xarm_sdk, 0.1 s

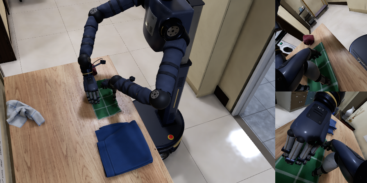R 472 119 840, -6 1 -100, -3 100 1, 90, tips 15 -5 125, 21 99 125, 4 100 125, -12 100 122, -28 100 105. L 378 120 841, 5 1 -100, -12 99 0, 91, tips 15 6 125, 21 -99 125, 4 -99 126, -13 -100 122, -28 -99 105. Base. Camera 628 1166 2046, -25 -62 -74, -95 31 6
right.set_servo_cartesian([472.2, 118.8, 840.3, 179.3, -3.4, -178.1])
right.set_gripper_position(794)
right.move_thumb(15.0, -5.3, 124.6)
right.move_index(20.9, 99.3, 125.2)
right.move_middle(3.5, 99.6, 124.9)
right.move_ring(-12.2, 100.1, 121.7)
right.move_little(-27.8, 99.7, 104.5)
left.set_servo_cartesian([378.2, 120.3, 840.8, 180.0, 2.8, -173.0])
left.set_gripper_position(804)
left.move_thumb(14.8, 6.3, 124.5)
left.move_index(21.2, -99.5, 125.2)
left.move_middle(3.7, -99.5, 125.6)
left.move_ring(-12.7, -99.6, 121.6)
left.move_little(-27.9, -99.3, 105.0)
base.move(0.0, 0.0, 0.0)

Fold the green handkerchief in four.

right.set_servo_cartesian([471.2, 123.9, 838.1, 179.3, -2.9, -175.6])
right.set_gripper_position(792)
right.move_thumb(14.6, -5.1, 124.3)
right.move_index(20.8, 99.5, 125.2)
right.move_middle(3.6, 99.8, 124.9)
right.move_ring(-12.2, 100.3, 121.6)
left.set_servo_cartesian([376.7, 115.1, 838.7, 180.5, 3.3, -175.5])
left.set_gripper_position(801)
left.move_thumb(14.9, 6.2, 124.5)
left.move_index(21.1, -99.6, 125.1)
left.move_middle(3.8, -99.7, 125.6)
left.move_ring(-12.6, -99.1, 121.6)
left.move_little(-27.6, -98.9, 105.3)
